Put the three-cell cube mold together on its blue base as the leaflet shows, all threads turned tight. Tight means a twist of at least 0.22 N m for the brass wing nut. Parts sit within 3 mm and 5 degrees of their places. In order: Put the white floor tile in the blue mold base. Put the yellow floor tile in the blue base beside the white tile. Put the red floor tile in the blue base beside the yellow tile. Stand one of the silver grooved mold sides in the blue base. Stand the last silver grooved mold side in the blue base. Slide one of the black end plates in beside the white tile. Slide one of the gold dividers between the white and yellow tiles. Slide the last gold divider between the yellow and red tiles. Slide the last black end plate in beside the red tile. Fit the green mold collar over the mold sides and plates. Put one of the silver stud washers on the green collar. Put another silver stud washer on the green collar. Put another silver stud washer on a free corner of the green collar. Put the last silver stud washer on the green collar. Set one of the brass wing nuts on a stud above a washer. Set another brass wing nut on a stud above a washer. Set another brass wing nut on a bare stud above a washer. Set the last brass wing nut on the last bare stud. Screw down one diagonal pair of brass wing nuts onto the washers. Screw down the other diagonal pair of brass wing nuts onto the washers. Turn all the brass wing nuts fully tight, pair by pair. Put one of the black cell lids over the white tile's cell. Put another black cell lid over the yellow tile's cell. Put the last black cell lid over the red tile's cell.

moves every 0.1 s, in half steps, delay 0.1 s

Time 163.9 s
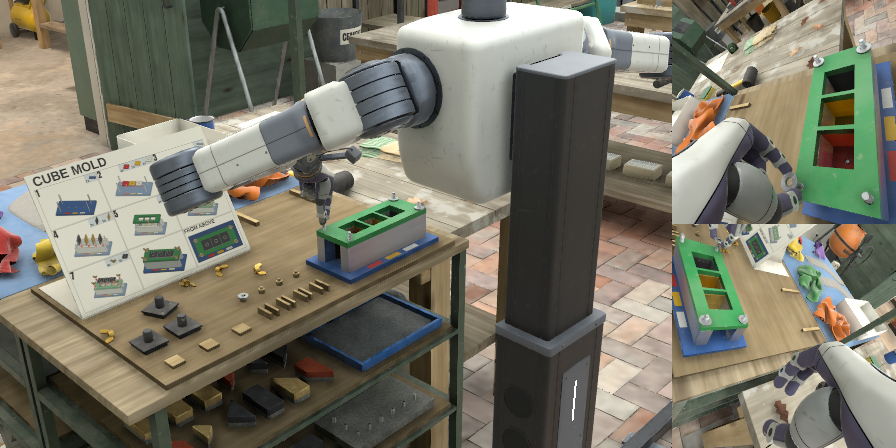C525 R562667720500600500400500509034t515522625i524571625m506572625r490540566l478539560e657612681 L480686663501600501481501402008t515470624i516440625m507455563r490458556l478459551e429628570

L500510500
L500510500
L500510500
L500510500
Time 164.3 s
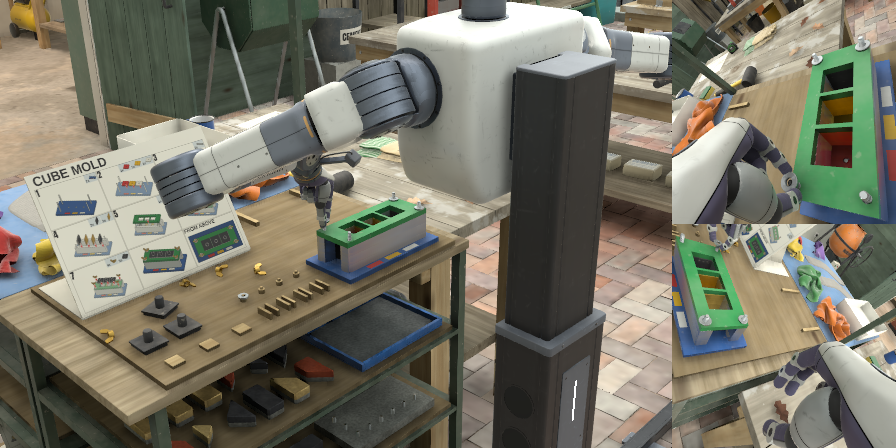C525 R562667720500600500400500509034t515522625i524571625m506572625r490540566l478539560e657612681 L480688663501600501481501402008t515470624i516440625m507455563r490458556l478459551e429629570

L500510500
L500512500
L500512500
L500510500
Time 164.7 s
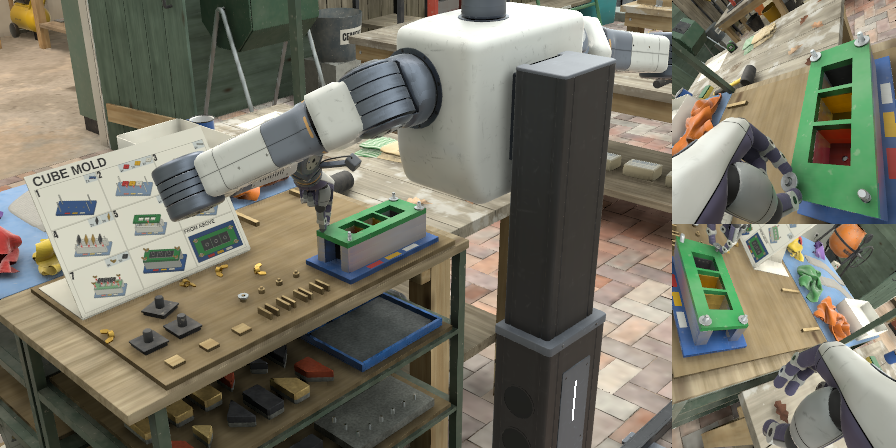C525 R562667720500600500400500509034t515522625i524571625m506572625r490540566l478539560e657612681 L480690663501600501481501402008t515470624i516440625m507455563r490458556l478459551e429630570

hold
L500500500
hold
hold
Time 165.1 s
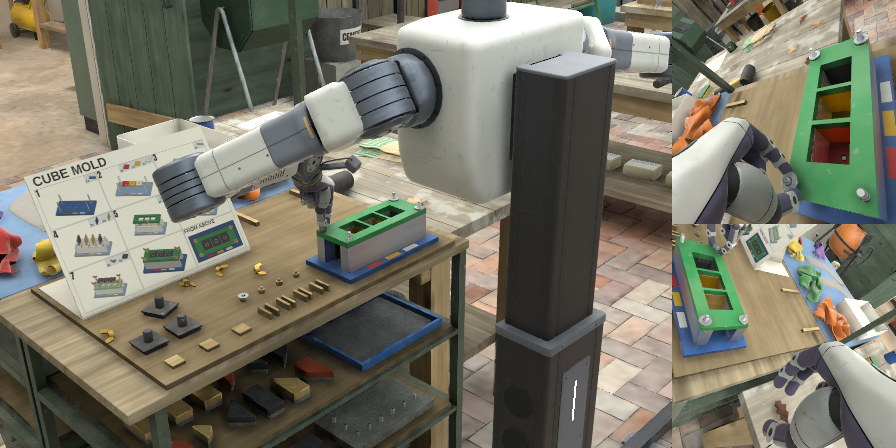C525 R562667720500600500400500509034t515522625i524571625m506572625r490540566l478539560e657612681 L480691663501600501481501402008t515470624i516440625m507455563r490458556l478459551e430631570

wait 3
Lt502489497i501509497
Lt501495499i501504499
Lt500501500i500499500
Lt500503500i500498500
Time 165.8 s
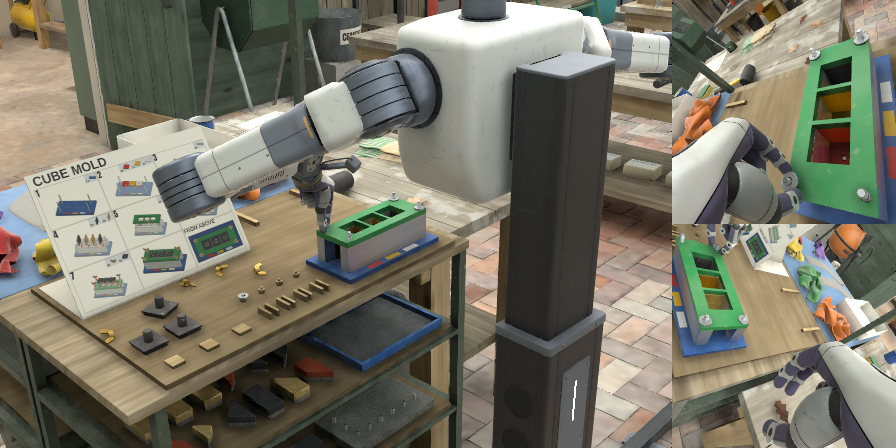C525 R562667720500600500400500509034t515522625i524571625m506572625r490540566l478539560e657612681 L480691663501600501481501402008t516470624i516439625m507455563r490458556l478459551e430631570

Lt500505500i500496500
Lt500507500i500493500m500501503r500502502l500501502
Lt500504500i499493500m500501506r500502506l501502505
Lm500500506l500501504
